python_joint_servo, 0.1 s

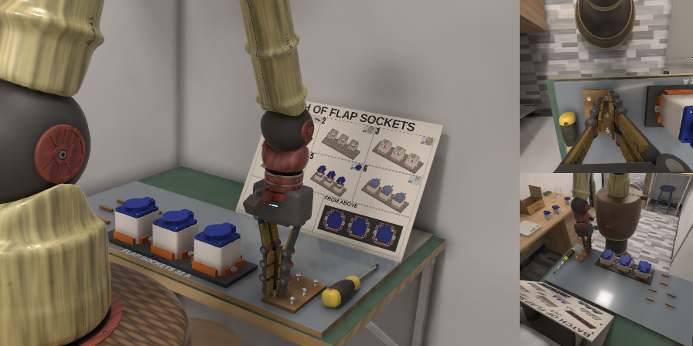R joints 1 17 40 100 0 23 -1, 508 -5 45, 0 0 -100, -1 100 0, 8. Torso joints 280. Camera -309 -507 559, 79 53 -31, 57 -82 5
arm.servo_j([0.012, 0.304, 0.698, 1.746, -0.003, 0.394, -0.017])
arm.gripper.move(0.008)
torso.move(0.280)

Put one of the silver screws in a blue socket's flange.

arm.servo_j([0.011, 0.296, 0.695, 1.750, -0.004, 0.400, -0.015])
arm.gripper.move(0.005)
